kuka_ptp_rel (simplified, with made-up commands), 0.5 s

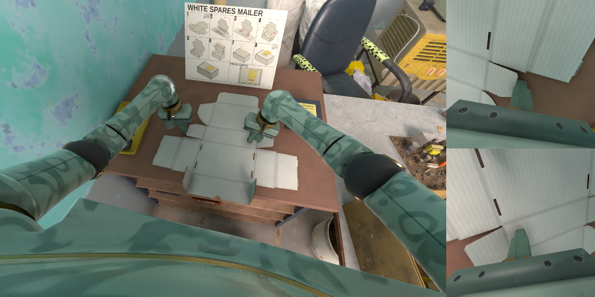R joints 57 2 -66 49 84 -84 62, 521 6 20, -2 27 -96, -3 96 27, 0. L joints 37 25 -29 69 78 -105 53, 511 267 13, 1 -17 -98, -9 98 -17, 0. Torso joints 391. Base. Head 13 59. Camera 113 16 612, 50 12 -86, 23 -97 0

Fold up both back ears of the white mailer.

R: PTP_REL {A1 -0.43, A2 -0.22, A3 -0.01, A4 -0.87, A5 -0.44, A6 0.92, A7 -0.96}
L: PTP_REL {A1 -0.06, A2 0.84, A3 3.10, A4 1.18, A5 8.55, A6 -1.52, A7 -3.38}
SET_base({forward 0.0, left -0.2, turn_left -0.05})
